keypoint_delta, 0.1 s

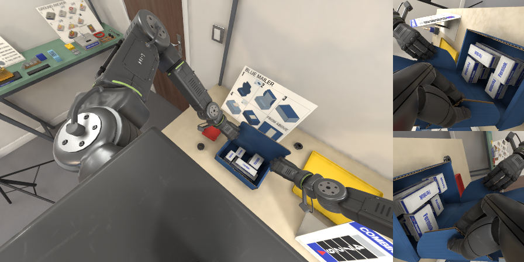R 339 564 146, 30 86 42, -83 1 56, 0, tips 11 31 104, 17 42 105, 3 43 104, -11 42 103, -23 41 92. L 167 562 300, 38 85 35, -65 -2 76, 0, tips 12 -31 105, 18 -42 105, 3 -43 105, -11 -43 103, -24 -43 92. Base. Head 42 60. Camera 1600, 0 87 50, 100 0 0

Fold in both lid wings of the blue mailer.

R475517490526486502524485513t503516494i500494497m500500499r500498499l502499500 L494517474502486526507484531t502484494i499508497m500501499r501504498l501503499 B500500500 E499500
